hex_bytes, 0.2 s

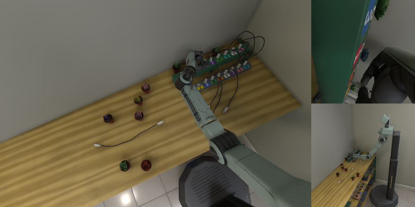R 209 752 565, 87 34 37, -40 2 92, 0, tips 21 41 129, 25 66 132, 8 54 76, -14 52 67. Base. Camera 840, -10 92 37, 99 11 0

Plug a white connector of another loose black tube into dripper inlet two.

7AC8017E1800800800FF1800800800800800800800800800800800800800800800
